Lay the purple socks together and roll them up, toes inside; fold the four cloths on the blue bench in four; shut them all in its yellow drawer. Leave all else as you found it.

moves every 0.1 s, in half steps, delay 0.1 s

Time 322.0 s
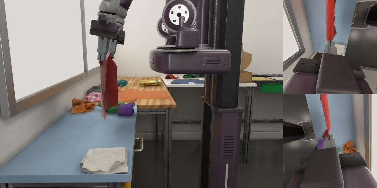C511 R465510525484590459401483502002e516403547 L464510470481598511596520481002e520402454

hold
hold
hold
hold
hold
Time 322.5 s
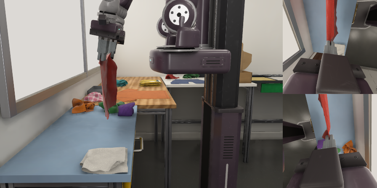C511 R465510525484590459401483502002e516403547 L464510470481598511596520481002e520402454

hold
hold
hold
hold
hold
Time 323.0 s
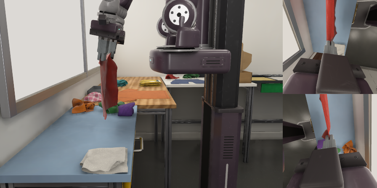C511 R465510525484590459401483502002e516403547 L464510470481598511596520481002e520402454

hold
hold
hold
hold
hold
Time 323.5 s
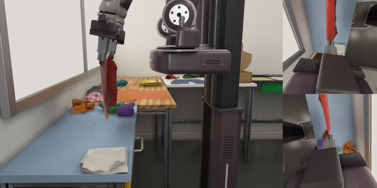C511 R465510525484590459401483502002e516403547 L464510470481598511596520481002e520402454

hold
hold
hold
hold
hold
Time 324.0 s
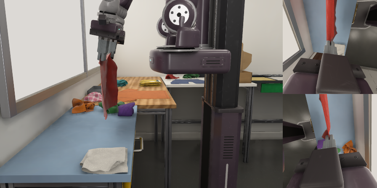C511 R465510525484590459401483502002e516403547 L464510470481598511596520481002e520402454

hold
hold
R506510500502500500500 L506512500498498498500
R508526500504500498500e478506498 L508528500496498496500e470502508
R508540500504502496500e462510499 L508542500496498492500e448504513
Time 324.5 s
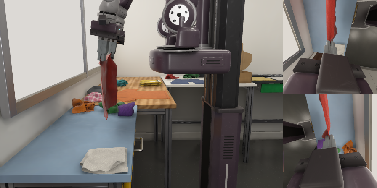C511 R466512525484590460401483501002e514404547 L465512470482598510596519481002e517403455

R504548500506502496500e478506500 L502550500494500492500e436510517
R490548500506502498500e460528497 L490550500496500494500e436520517
R478544502504502500500e452528497 L478546500498498496500e440526513
R468540502504500502500e450526497 L468538498498498498500e444528511
R462534501504500504500 L464534499e446526511
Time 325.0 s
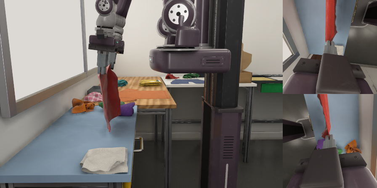C511 R463524525486592464401486502002e501411546 L462525470489599506597512481002e500408459

R460532501504502504500 L462532499498500500500
R460530501504502504500 L460534499496500500500
R460530503504500502500 L460534501
R460530503504500502500 L460532501498500500500
R458532501504502504500 L460532499498500498500
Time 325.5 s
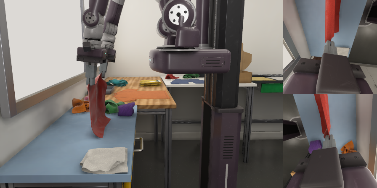C511 R452534525485593468401484501002e490418545 L451534470490599504598511481002e487416461

R458532501504502504500 L460532499498498498500
R460530501504502504500 L460532501498498498500
R460528501 L460530501498500498500
R458530501502500504500 L460530501498500498500
R456530501502500504500 L458532501
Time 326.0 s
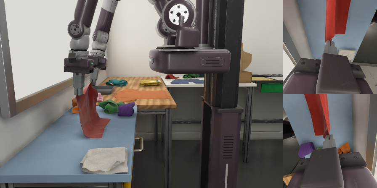C511 R440543525483594471402482502002e480428544 L439543471493600502598508481002e476426463

R456530501 L458532499498500498500
R458530501502502504500 L460530499498500498500
R460530501 L460530501498500498500
R462528501502500504500 L462530501498500498500
R468522500 L470522500
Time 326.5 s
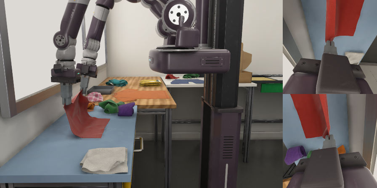C511 R430551525481594472402481502002e472435543 L428551471496600501598504481002e468436463

R478514500 L480516500498500500500
R490504500
R498500502 L500500500
hold
R502498500
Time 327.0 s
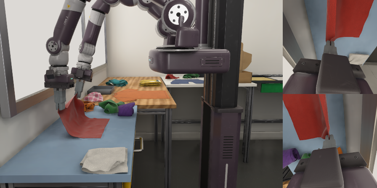C511 R424555526480594473402480502002e469440543 L423555471496600500598504481002e465441464

hold
hold
R516500498502500498500 L512500498500502498500
R530502498504502494500 L526502496500504496500
R540506497506502492500 L538508495502506494500
R546512497506500488500 L544514495502510492500
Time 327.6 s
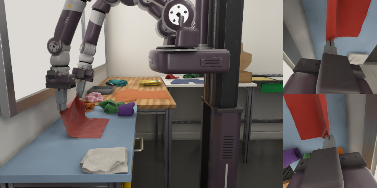C511 R428556525482595475402482502002e469439542 L426556471498600500598502479002e465440463

R548518495506500486500 L544520495500510492500
R544526497504500488500 L538524497500510492500
R542530499504500488500 L538528497500510490500
R540530499504500488500 L538530497500510492500
R538532497504500488500 L536532497500510492500
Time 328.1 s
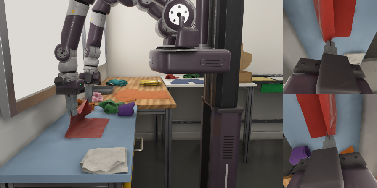C511 R438562524492597479400493502002e467441540 L436562470505600500595495470002e465443464

R536532497502500490500 L534532497500508492500
R536532497502500490500 L532532498500506492500
R534532497502500492500 L532532500502506494500
R528526500502500494500 L526524500502506496500
R520516500500500496500 L518516498500504496500
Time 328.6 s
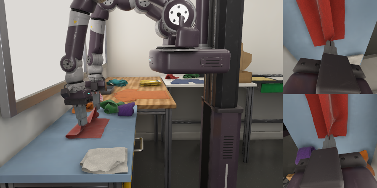C511 R448572524503598481400503502002e464449537 L446572469513599500592488463002e462451464

R512508500 L510506500
L504500500
hold
hold
R506504500500502498500 L504504500
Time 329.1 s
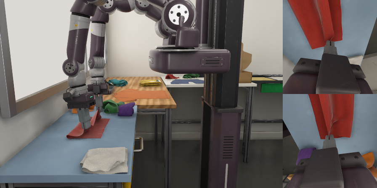C511 R450574524504598481400504501002e464450537 L447574469514599500591487462002e462451465

R510508500 L508508500
R512512500500500498500 L512512500500502498500
R512514502500500496500 L514514500500502496500
R516516502500500496500 L514514500
R516516502500500496500 L514514500500500498500
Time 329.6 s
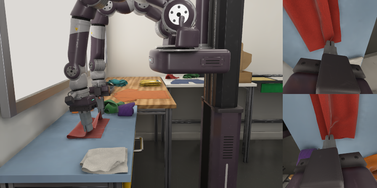C511 R453578524507598481400508502002e463453537 L449577469516599500591485461002e462455465

R512512502 L512510500
R508508502 L508506500
L506502500
R504500500
hold
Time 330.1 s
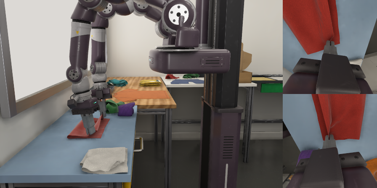C511 R454580524508598481400509502002e463455537 L451579469517599500591485461002e461456465

hold
hold
R502498500500500498520 L502498498500500500522
hold
R504498500500500500500
R502498500
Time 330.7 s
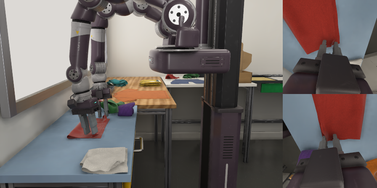C511 R454580524509598481400510502022e462455537 L451579469517599500591484461024e461456465

hold
hold
R502496500
R504486506 L502488496
R506476512498498502500 L502474492500500502500
R504466520496498506500 L502460490500500508500
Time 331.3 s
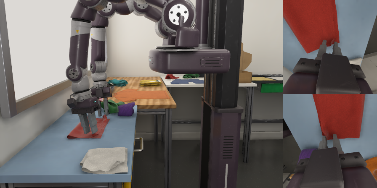C511 R454577525508598481400509501022e463453538 L451577468516599500591485461024e462453464

R502460528496500510500 L498454494500500514500
R498458532496502512500e541466533 L492460510500500514500e510474498
R492462532496500514500e541470533 L486468526498500512500e504484508
R484464532494500514500e516486518 L483476536498500510500e512482528
R476466532494500512500 L479482544
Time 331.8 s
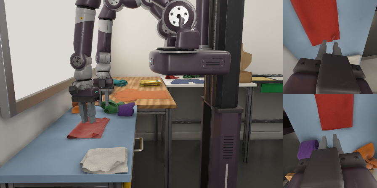C511 R452567534496597476400497502022e472443547 L448567472504600500592496461024e466444467

R474468532496500512500 L481486546500500504500
R474468530496500512500 L481486544500500506500
R480474524496500510500 L487488534
R488482516498500508500 L492490522502500504500
R494490506 L496494510
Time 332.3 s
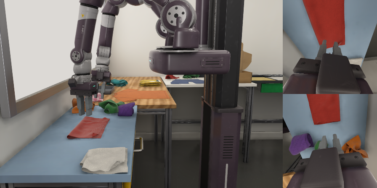C511 R446560541488595473401488502022e475439554 L444564482501600499592499461024e468443473

L500498502
hold
hold
R502498500 L504508510500502500540
L504518520500504500540
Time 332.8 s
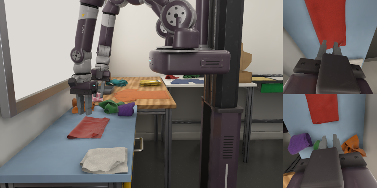C511 R446559542486595473401487502022e476438554 L443565484500600500592500461041e468443475

L504526530500504500529
L505530538500504502500
L505532540500504502500
L505534538500504500500
L504538530500504500500
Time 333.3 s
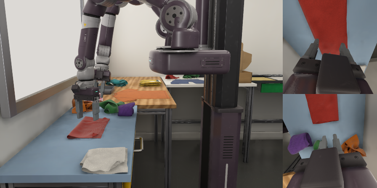C511 R446559542486595473401486502022e476438554 L444574494500600499590499457070e468452482

L504542520
L502536510
L502526502
hold
L502502498
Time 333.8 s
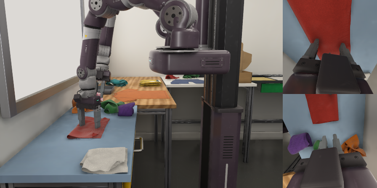C511 R446559542486595473401487502022e476438554 L444582496500600499590499456070e467459485

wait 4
L502500500
hold
L502500498
hold
hold
L502500500500492500500
L502500500500484500500
L502500500500476500500
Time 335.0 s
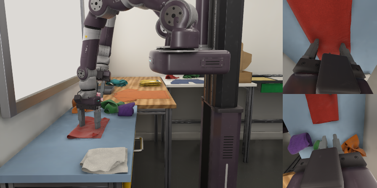C511 R446559542486595473401487502022e476438554 L445582497500600499592500460070e467460485

L502500500500470500500
L504500500500468500500
L504500498500468500500
L502500498500470500500
L502500500500470500500
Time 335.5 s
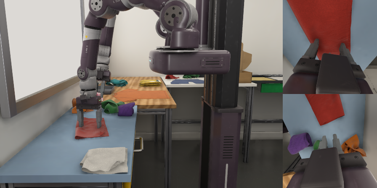C511 R446559542486595473401487502022e476438554 L445582497500600500599500487070e467460485

L502500500500468500500
L504500500500468500500
L504500500500468500500
L502500500500468500500
L502500500500468500500
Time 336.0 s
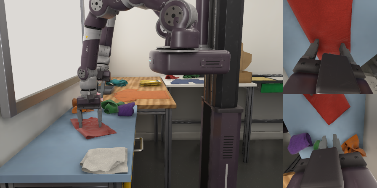C511 R446559542486595473401487502022e476438554 L445582497500600500599500517070e467460486

L502500500500468502500
L502500500500468502500
L502500500500468500500
L502500500500468500500
L502500500500468500500
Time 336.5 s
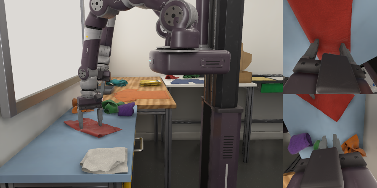C511 R446559542486595473401486502022e476438554 L445582497500600500589500545070e467460486

L502500500500468500500
L502500500500468500500
L502500500500470502500
L502500500500470502500
L502500500500468500500
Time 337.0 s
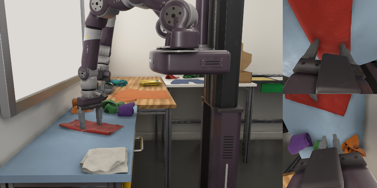C511 R446559542486595473401487502022e476438554 L446582498500600500572500569070e467460486

L502500500500468500500
L500500500500468500500
L500500500500468500500
L502500500500476502500
L502500500500484502500
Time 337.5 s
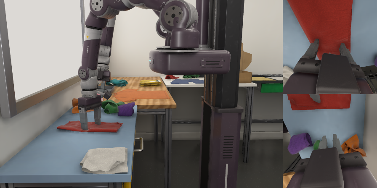C511 R446559542486595473401487502022e476438554 L446582498500600500549500587070e467460486

hold
L500500498500496500500
hold
hold
L504480496500506500500
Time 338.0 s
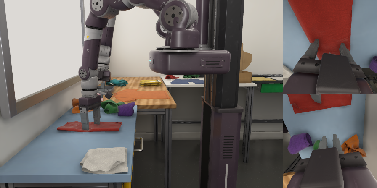C511 R446559542486595473401487502022e476438554 L446582498500600500543500590070e467460486

L508464494500510500500
L506472496
L504490498
hold
hold
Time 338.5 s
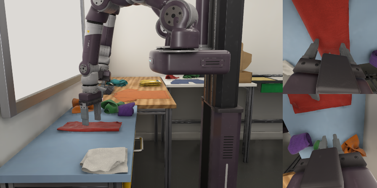C511 R446559542486595473401487502022e476438554 L447578497500600500547500588070e468455485

hold
hold
R510502488500500498505 L508494492500510500494
R520506478 L514490486500520502500
R528510470502500496500 L520486482502528502494
R529512464502500496500 L524482478502532502500
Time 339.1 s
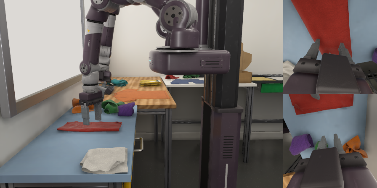C511 R448560539488596473401488502027e477439551 L448576495499600500556500583058e469453484

R531514460502500496500 L526482476502536502494
R531514460502500496500 L526484476502536502500
R533514459502500494500 L526484476502536502494
R533514461502502494500 L526486478502536502500
R533514461502502496500 L528492482502536502494
